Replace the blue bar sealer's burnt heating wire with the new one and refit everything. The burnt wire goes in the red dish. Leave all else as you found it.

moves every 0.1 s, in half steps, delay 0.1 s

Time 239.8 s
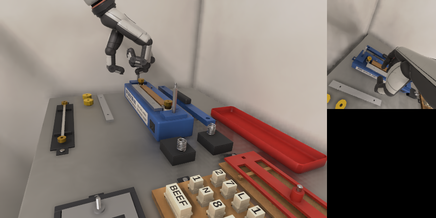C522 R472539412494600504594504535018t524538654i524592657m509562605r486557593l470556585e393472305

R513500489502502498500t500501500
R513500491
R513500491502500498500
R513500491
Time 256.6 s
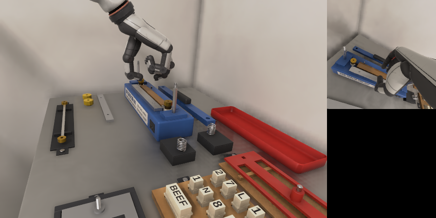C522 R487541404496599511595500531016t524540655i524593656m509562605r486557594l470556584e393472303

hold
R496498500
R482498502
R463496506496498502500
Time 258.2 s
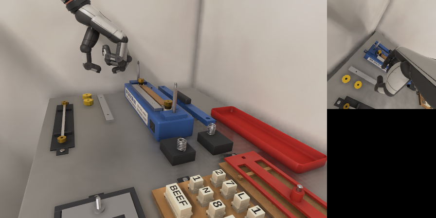C522 R453539412492600497592509539017t524540655i524594656m509562605r486557594l470556584e389471302

Rt505503501i500504502m500500502
Rt536521502i497528510m499503524r500499507l500500502
Rt561546492i498566507m496538563r498513549l500499519
Rt561569472i507590487m496611562r492573576l489530557
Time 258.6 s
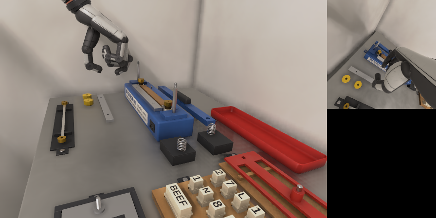C522 R453538412492600497592509539015t547551658i522612665m508562621r486556599l469555586e389471302

Rt530577455i514575473m499649510r490634544l476591552
Rt496564455i512536480r492624499l473609518
Rt484538471i508512490r497568474l482579484
Rt492513489i504501499m500508493l495528484
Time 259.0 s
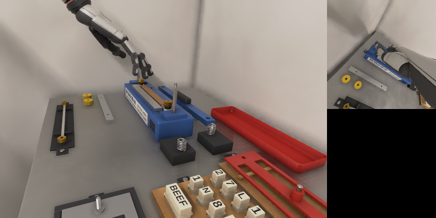C522 R454539412492600497592509539045t591639609i534697644m506712651r476689654l444653639e389471302

Rt496496507i504491509m500472520r501489508l499504497
Rt492483520i504481517m500390527r504429525l505467517
R500498498t478474526i503465525m501349474r509369490l518409507
Rt469474519i502473517m502384421r509379432l525392461
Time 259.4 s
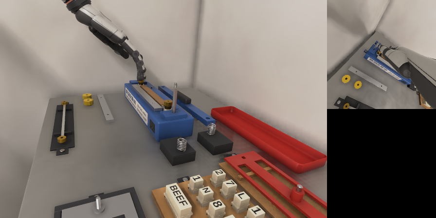C522 R453538412491600497592509539006t578634620i540684656m506638679r477648670l446645642e389471302

Rt472483509i501484509m501453425r511437414l518429432
Rt484494503i500490505r504489447
Rt496496502m500500490r499500488l504500482
Rt500497502m500501494r499500495l501501494
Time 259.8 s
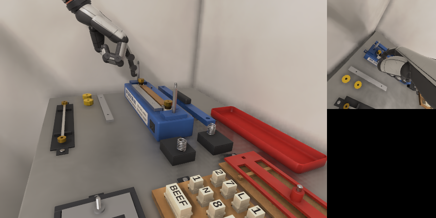C522 R453538412492600497592509539000t547614634i541659671m508556597r487553587l468552581e389471302

R497504506t500497500
R492514521m500501498r499500497l500500497
R487528529r500500499l500500499
R489540529
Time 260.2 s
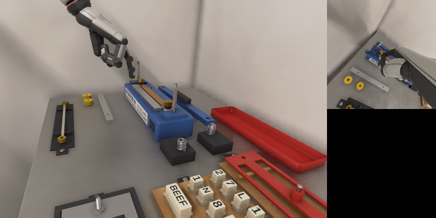C522 R452541415492600497592509539000t547611634i541656672m508557591r486553584l469553578e390472303

R492538521r500501500
R495530508
R500516498
R502506496
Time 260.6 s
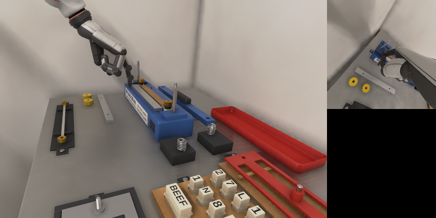C522 R451548419492600496592509539000t547611634i541656672m508557591r486554583l469553577e391472308

R506502497
R510502497
R511500495
R507500491
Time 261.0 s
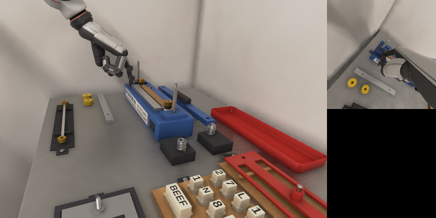C522 R452549419492600497592508539000t547611634i541656672m508557591r486554583l469553577e391472307

R505500488
R503500486
R503500488
Ri497499500
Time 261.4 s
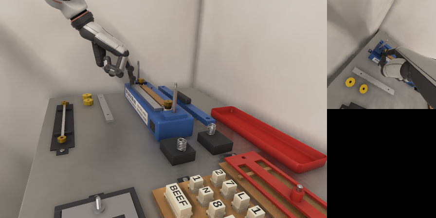C522 R453549418492600497591509540000t547611634i544657672m508557591r486554583l469553577e391472306

R503500494
Ri495498501
hold
R499498494i494497501
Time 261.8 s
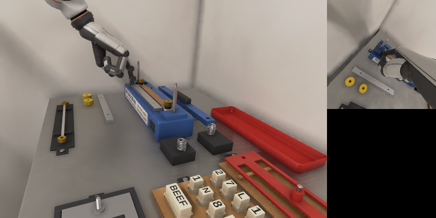C522 R453549417492600497591509540000t547611634i543657672m508557591r486554583l469553577e391472306

R499494492
R501490494i494497501
R501486494i494496502
R503486494i494496502
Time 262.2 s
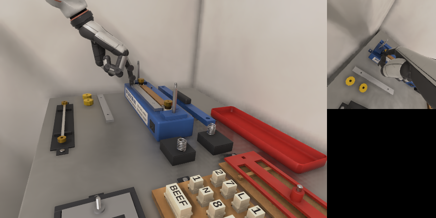C522 R453548417491600497591509540000t547611634i542657672m508557591r486554583l469553577e390472306

R503486492
R503486494i495498501
R503484494
R505482494i498500500
